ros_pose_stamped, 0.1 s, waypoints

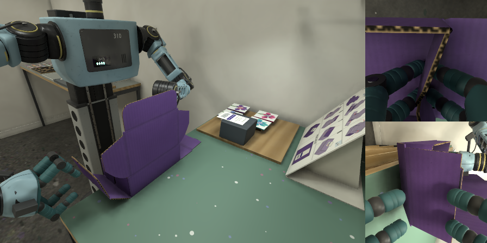R 410 -307 88, -1 94 -34, -1 34 94, 37, tips 18 -27 111, 19 27 112, -19 28 112, -19 -28 112. L 413 -20 17, 1 -7 -100, -1 100 -7, 0, tips 17 6 129, 19 -8 130, -19 -8 130, -19 6 130. Base. Camera 803 -405 416, -55 70 -45, 77 63 3
right_pose: {position: {x: 0.4104, y: -0.3068, z: 0.0883}, orientation: {x: 0.007, y: -0.818, z: -0.575, w: 0.002}}
right_gripper: {position: 0.0374}
right_thumb: {thumb_x: 0.0185, thumb_y: -0.0266, thumb_z: 0.1113}
right_index: {index_x: 0.0186, index_y: 0.0270, index_z: 0.1118}
right_middle: {middle_x: -0.0186, middle_y: 0.0278, middle_z: 0.1122}
right_ring: {ring_x: -0.0186, ring_y: -0.0280, ring_z: 0.1123}
left_pose: {position: {x: 0.4130, y: -0.0196, z: 0.0166}, orientation: {x: -0.008, y: 0.999, z: -0.035, w: 0.003}}
left_gripper: {position: 0.0000}
left_thumb: {thumb_x: 0.0174, thumb_y: 0.0056, thumb_z: 0.1292}
left_index: {index_x: 0.0186, index_y: -0.0079, index_z: 0.1304}
left_middle: {middle_x: -0.0186, middle_y: -0.0077, middle_z: 0.1302}
left_ring: {ring_x: -0.0186, ring_y: 0.0060, ring_z: 0.1295}
base: {forward: 0.0000, left: 0.0000, turn_left: 0.000}

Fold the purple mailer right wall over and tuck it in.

right_pose: {position: {x: 0.4136, y: -0.2979, z: 0.0781}, orientation: {x: 0.006, y: -0.820, z: -0.572, w: 0.003}}
right_gripper: {position: 0.0305}
right_thumb: {thumb_x: 0.0185, thumb_y: -0.0226, thumb_z: 0.1094}
right_index: {index_x: 0.0186, index_y: 0.0230, index_z: 0.1098}
right_middle: {middle_x: -0.0186, middle_y: 0.0244, middle_z: 0.1090}
right_ring: {ring_x: -0.0186, ring_y: -0.0240, ring_z: 0.1103}
left_pose: {position: {x: 0.4131, y: -0.0193, z: 0.0037}, orientation: {x: -0.007, y: 0.999, z: -0.034, w: -0.001}}
left_thumb: {thumb_x: 0.0181, thumb_y: -0.0045, thumb_z: 0.1248}
left_index: {index_x: 0.0186, index_y: 0.0102, index_z: 0.1207}
left_middle: {middle_x: -0.0186, middle_y: 0.0099, middle_z: 0.1212}
left_ring: {ring_x: -0.0186, ring_y: -0.0108, ring_z: 0.1209}
base: {forward: -0.0004, left: 0.0000, turn_left: 0.000}
